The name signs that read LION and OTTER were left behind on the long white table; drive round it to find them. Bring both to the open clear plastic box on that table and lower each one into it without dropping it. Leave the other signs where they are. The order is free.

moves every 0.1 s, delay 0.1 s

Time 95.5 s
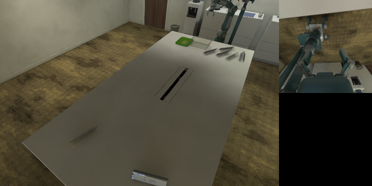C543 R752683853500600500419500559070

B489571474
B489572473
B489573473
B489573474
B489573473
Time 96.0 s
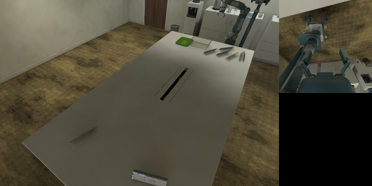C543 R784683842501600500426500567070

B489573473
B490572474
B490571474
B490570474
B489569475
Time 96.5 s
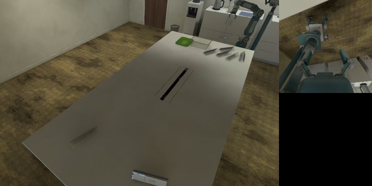C543 R814682828500600500432500573070

B489567476
B490564476
B491562477
B491559478
B491557479
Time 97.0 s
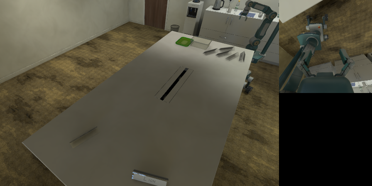C543 R844682809500600500440500580070

B492554481
B493550482
B493547483
B493542484
B493538486
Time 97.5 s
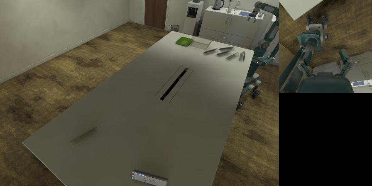C543 R865682794500600500446500584070

B494535487
B495531489
B496526490
B497521492
R499499502 B497517494
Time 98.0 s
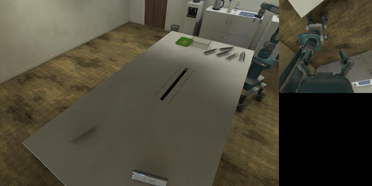C543 R876682785500600500450500586070

B498513496
B498508497
hold
B501502499
B504504498
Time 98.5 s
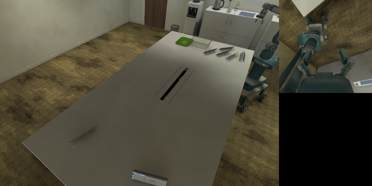C543 R880682782500600500451500587070

B507509496
B509514495
B512518493
B515520491
B517523490
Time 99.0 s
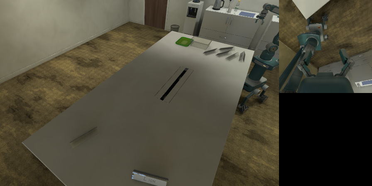C543 R879682776501600500453500588070

B519526489
B521529488
B524532486
B526535484
B528538484
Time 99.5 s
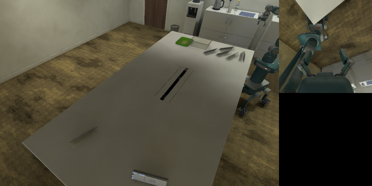C543 R877682763501600500456500590070

B530541483
B532544481
B534546480
B536548479
B537550478
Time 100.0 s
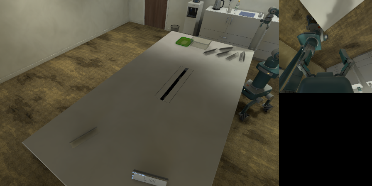C543 R871682737501600500463500593070

B538551478
B540553477
B542555476
B542557476
B543558475
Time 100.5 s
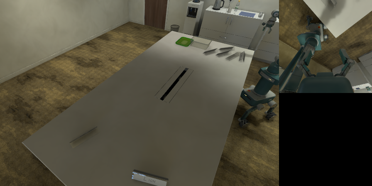C543 R863682709501600500472500596070

B544558475
B544558475
B544559474
B545560474
B544559474
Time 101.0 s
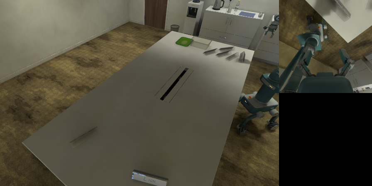C543 R851682678501600500481500598070

B544559474
B544559474
B544559475
B543558475
B543557475
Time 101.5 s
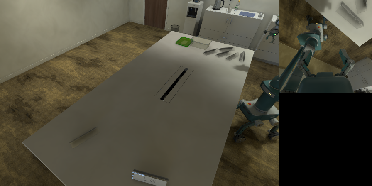C543 R836682649501600500491500600070

B542555476
B540553477
B538552478
B537550479
B536548479
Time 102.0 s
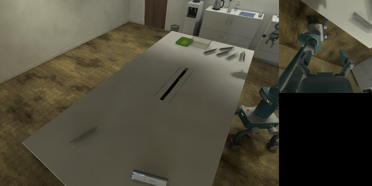C543 R820682624501600500500500600070

B534546480
B532543481
B530541482
B528538483
B526535485
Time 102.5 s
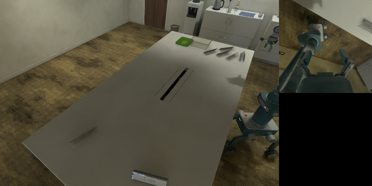C543 R805682605501600500507500600070

B524533486
B521529488
B519526489
B516522490
B514519492
